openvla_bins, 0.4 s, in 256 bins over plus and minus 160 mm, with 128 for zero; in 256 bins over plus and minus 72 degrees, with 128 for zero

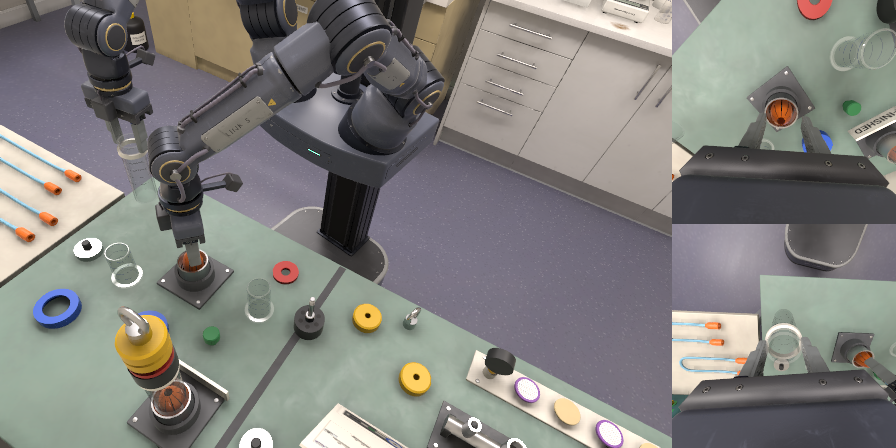R -416 -167 850, -12 66 74, 93 34 -16, 49. L -271 45 794, -12 66 74, 35 73 -59, 50. Camera 762, 12 -66 -74

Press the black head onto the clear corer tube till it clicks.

172 149 75 128 128 128 86 189 137 103 130 116 114 74
